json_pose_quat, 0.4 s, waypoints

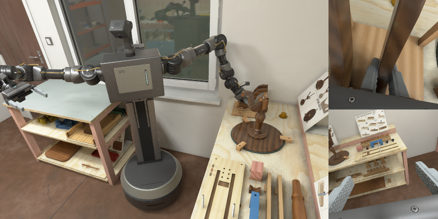R 446 -442 484, 50 80 -34, 84 -55 -3, 110. L 70 802 59, 35 59 -73, 86 -50 0, 18. Base. Camera 1354 78 907, -85 6 -53, 12 99 -9
{"right": {"position": [0.446, -0.442, 0.484], "rotation": [0.286, -0.723, -0.381, -0.500], "gripper": 0.110}, "left": {"position": [0.070, 0.802, 0.059], "rotation": [0.184, -0.805, -0.464, -0.321], "gripper": 0.018}, "base": [0.000, 0.000, 0.000]}

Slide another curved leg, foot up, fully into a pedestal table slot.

{"right": {"position": [0.446, -0.441, 0.484]}, "left": {"position": [0.071, 0.803, 0.078], "gripper": 0.000}}
